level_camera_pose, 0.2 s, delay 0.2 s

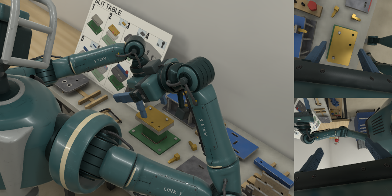R -29 668 896, -63 54 56, -61 11 -78, 109. L 23 944 1141, 28 93 -24, -69 2 -72, 82. Base. Camera 1070, 0 62 78, 100 0 0
R493667474437554556439511422109 L506736535528593476431502428082 B500500500

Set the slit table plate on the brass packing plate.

R504680487446568549457527414050 L492734549555584500483511402024
